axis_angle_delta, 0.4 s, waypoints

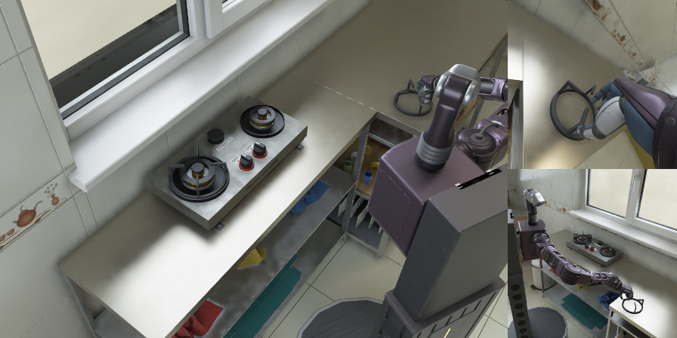R 519 -459 64, 18 -7 -98, 92 -34 19, 31, tips 13 9 104, 13 69 105, 5 37 62, -8 34 56, -18 33 50. Base. Camera -467 675 1232, 60 -31 -74, -45 -89 0

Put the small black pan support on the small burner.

position: 0.0 0.0 -1.4; rotation: 0.24 0.79 0.57 0.4; gripper: 3.1; thumb: 0.0 0.0 0.0; index: 0.0 0.0 0.0; middle: -0.1 0.0 0.0; ring: 0.0 0.0 0.0; little: 0.0 0.0 0.1
base: 0.0 0.0 0.0
